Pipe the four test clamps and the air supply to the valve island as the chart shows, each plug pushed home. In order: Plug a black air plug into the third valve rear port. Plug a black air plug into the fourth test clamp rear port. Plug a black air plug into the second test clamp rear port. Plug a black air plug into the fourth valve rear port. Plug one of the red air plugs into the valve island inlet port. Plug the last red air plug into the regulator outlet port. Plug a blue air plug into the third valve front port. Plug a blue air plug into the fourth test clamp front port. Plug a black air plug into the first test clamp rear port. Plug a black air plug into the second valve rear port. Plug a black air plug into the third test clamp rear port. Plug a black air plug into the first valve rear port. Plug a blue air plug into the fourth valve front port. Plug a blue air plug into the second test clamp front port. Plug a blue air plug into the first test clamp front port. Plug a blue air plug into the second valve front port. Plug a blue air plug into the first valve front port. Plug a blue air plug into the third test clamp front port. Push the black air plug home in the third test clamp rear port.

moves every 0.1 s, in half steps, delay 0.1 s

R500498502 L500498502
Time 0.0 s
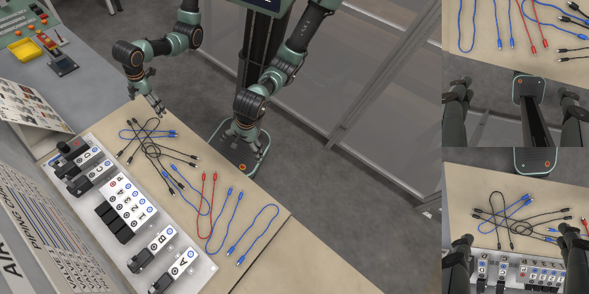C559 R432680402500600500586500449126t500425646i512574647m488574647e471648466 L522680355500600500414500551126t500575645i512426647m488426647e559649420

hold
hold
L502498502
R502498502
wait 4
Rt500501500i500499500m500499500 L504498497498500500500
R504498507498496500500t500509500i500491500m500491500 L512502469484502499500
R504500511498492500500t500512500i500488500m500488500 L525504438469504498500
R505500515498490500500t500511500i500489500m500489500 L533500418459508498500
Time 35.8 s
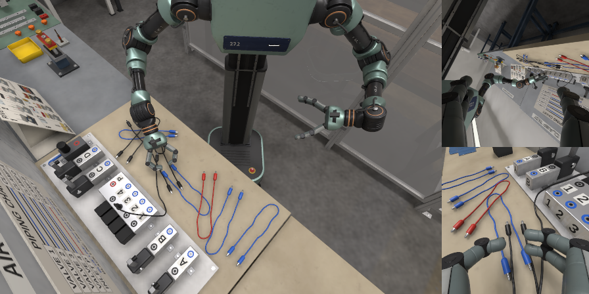C559 R450716353534569436409506459024t500478629i512520630m488520631e417658467 L579677386410535526487536408126t500575645i512426647m488426647e656656447

R482512544554524508500
R480512543550534506500
R479514541548540507500
R481514538542544506500
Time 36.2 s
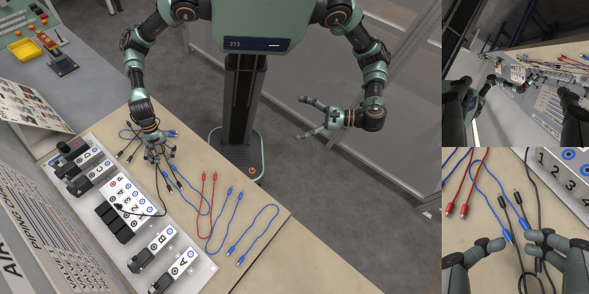C559 R446720362520590461403514480024t500478629i512520630m488520631e416657462 L579677386410535526487536408126t500575645i512426647m488426647e656656447

R480514534540548506500
R480512532538548507500
R483512528536548507500
R485510525532544506500
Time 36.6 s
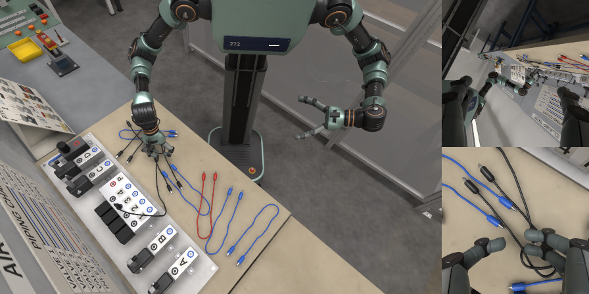C559 R441723369506598484402509518024t500478629i512520630m488520631e422665458 L579677386410535526487536408126t500575645i512426647m488426647e656656447

R486510523528540507500
R487508519524536508500
R491506514522530506500
R496504509513518504500
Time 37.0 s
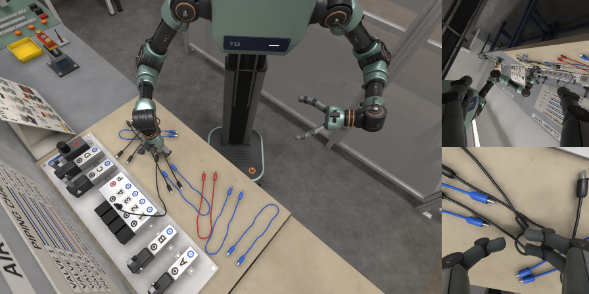C559 R438725374500600502411499546024t500478629i512520630m488520631e429671452 L579677386410535526487536408126t500575645i512426647m488426647e656656447

hold
hold
hold
R511488494496492499500
R523476483489486498500
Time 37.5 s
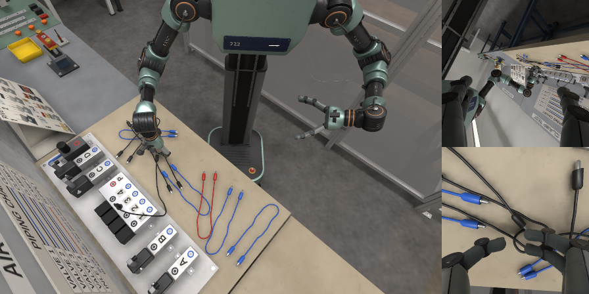C559 R438726374499600506413496550024t500478629i512520630m488520631e431672450 L579677386410535526487536408126t500575645i512426647m488426647e656656447

R538468474485478499500
R551466468482472500500
R561464457480464500500
R566466452480460500500
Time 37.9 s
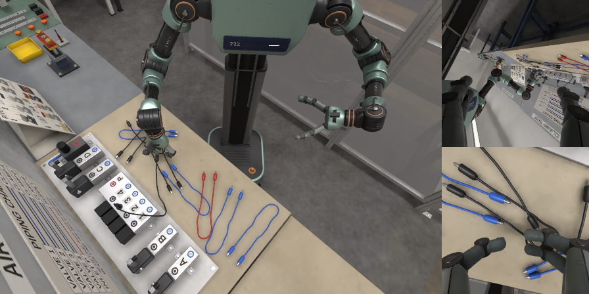C559 R445720369500600496407501537024t500478629i512520630m488520631e436675449 L579677386410535526487536408126t500575645i512426647m488426647e656656447

R570474450482454502500
R570482450487452505500
R564492455491452506500
R554498463497458507500
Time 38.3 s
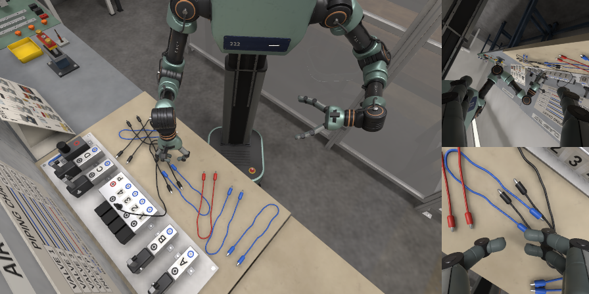C559 R460715358502599484400503505024t500478629i512520630m488520631e454682443 L579677386410535526487536408126t500575645i512426647m488426647e656656447

R543502469501462506500
R534504477503468506500
R518502488501480504500
R506500497
